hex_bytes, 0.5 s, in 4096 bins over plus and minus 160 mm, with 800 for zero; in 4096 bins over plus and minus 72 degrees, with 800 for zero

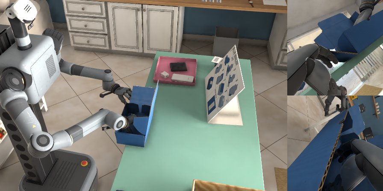R -60 1185 1130, 44 90 -4, 24 -7 97, 65, tips 13 5 123, 27 87 124, 6 88 124, -13 41 66. L -94 1209 1377, 60 62 -51, -46 79 40, 59, tips 17 -9 123, 27 -84 125, 6 -85 124, -13 -40 67. Base. Camera 1985, -1 64 77, 100 2 0

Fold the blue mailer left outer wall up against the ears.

80080080080080080054480080080080080080080080080080080080089654B7FE680A45A4B606800800800800800800800800800800800800800800800
